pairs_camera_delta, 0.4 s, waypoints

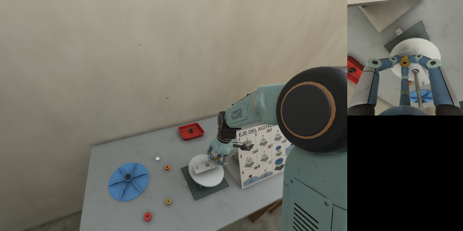R 215 213 671, 1 77 64, -67 48 -57, 19, tips 0 -18 146, 15 8 146, -15 8 146. Base. Camera 721, 0 -79 -61

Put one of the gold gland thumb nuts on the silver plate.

position x=+0 y=+4 z=+2 rotation rx=+0.1 ry=+0.8 rz=+0.6 grip=-15 thumb thumb_x=+0 thumb_y=+14 thumb_z=-6 index index_x=-16 index_y=-11 index_z=-9 middle middle_x=+16 middle_y=-11 middle_z=-9
